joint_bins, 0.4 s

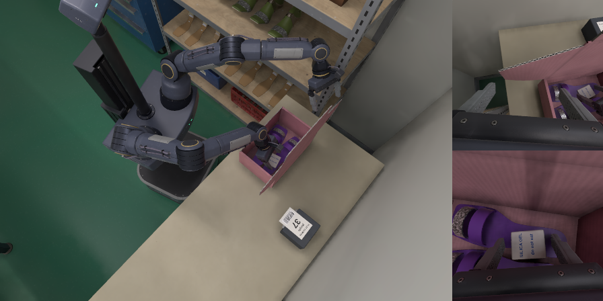R joints -12 69 29 73 97 -54 77, 623 56 43, 47 -2 -88, -3 -100 0, 80. L joints -9 54 -55 40 53 73 119, 723 300 260, 48 -29 -83, -52 -86 0, 110. Torso joints 541. Base. Camera 665 -431 1329, -19 31 -93, 90 44 -3

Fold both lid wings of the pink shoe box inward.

127 124 130 129 131 125 125 184 128 128 128 128 128 128 128 255 128 128 128 128
